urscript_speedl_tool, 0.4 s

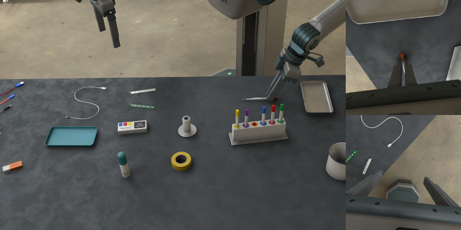R -319 883 1402, 0 100 0, -50 0 87, 128. L 259 1029 1164, -37 93 1, -4 0 -100, 8. Camera 1046, -6 68 73, 100 9 0

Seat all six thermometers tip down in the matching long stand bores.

speedl(in_tool([0.000, 0.000, 0.000, 0.00, 0.00, 0.00]), a=5) # right
rq_move(0) # right
speedl(in_tool([-0.041, 0.006, -0.084, -0.07, 0.20, 0.20]), a=5) # left
rq_move(255) # left
